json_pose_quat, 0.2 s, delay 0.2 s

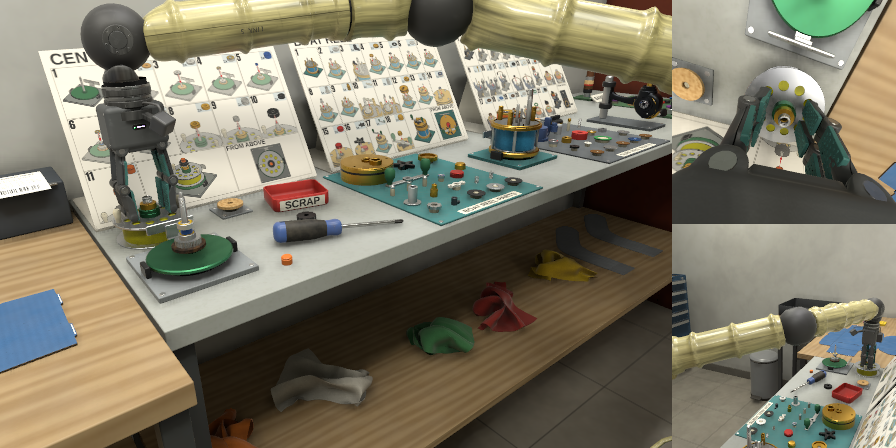R 997 -163 54, 0 0 -100, 74 67 0, 44. Base. Camera 641 521 313, 10 -91 -39, -100 -9 -3
{"arm": {"position": [0.997, -0.163, 0.054], "rotation": [0.001, -0.405, -0.914, -0.001], "gripper": 0.044}, "base": [0.000, 0.000, 0.000]}

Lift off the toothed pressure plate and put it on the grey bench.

{"arm": {"position": [0.996, -0.162, 0.072]}}
